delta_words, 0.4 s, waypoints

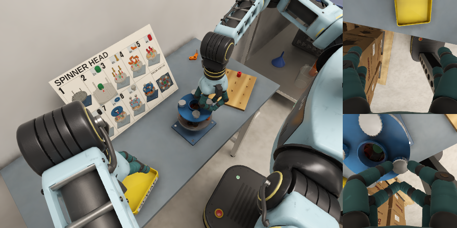R 104 575 428, 2 100 -8, 97 0 23, 19, tips 18 -17 130, 19 18 131, -19 5 126, -19 -6 126. L -127 423 110, 0 100 0, 57 0 82, 112, tips 19 66 131, 19 -66 131, -19 -66 131, -19 66 131. Base. Camera 739, -4 82 56, 100 5 0

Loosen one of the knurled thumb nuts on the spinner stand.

R left 12 up 4 away 8 cw 51 open 7t500496500i500503500m500502500r500498500 L right 0 B500500500
